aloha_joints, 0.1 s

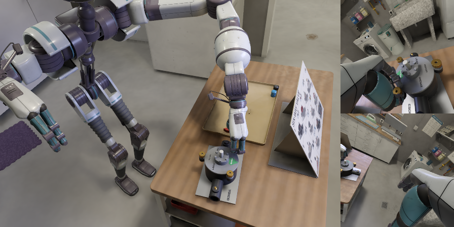R joints 103 94 -42 126 -88 87 -146, 496 -455 1293, 0 0 -100, 100 0 0, 119, tips 21 -14 152, 30 130 154, 6 130 155. L joints 121 36 -114 91 87 -33 13, 810 55 920, 0 0 -100, -69 72 0, 16, tips 21 -39 153, 34 -75 154, 8 -76 154. Torso joints 465. Base. Camera 1124 -569 1795, -52 49 -69, 76 64 -12
[2.105, 0.624, -1.994, 1.592, 1.511, -0.574, 0.221, 0.13, 0.021, -0.039, 0.153, 0.034, -0.075, 0.154, 0.008, -0.076, 0.154, 1.796, 1.645, -0.738, 2.207, -1.536, 1.525, -2.555, 1.00, 0.021, -0.014, 0.152, 0.030, 0.130, 0.154, 0.006, 0.130, 0.155, 0.465, 0.000, 0.000, 0.000]

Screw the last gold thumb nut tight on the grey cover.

[2.016, 0.636, -1.855, 1.514, 1.763, -0.662, -0.256, 0.01, 0.022, -0.051, 0.150, 0.033, -0.069, 0.152, 0.008, -0.072, 0.152, 1.800, 1.643, -0.733, 2.205, -1.534, 1.530, -2.556, 1.00, 0.021, -0.014, 0.152, 0.030, 0.130, 0.154, 0.006, 0.130, 0.155, 0.463, 0.000, 0.000, 0.000]
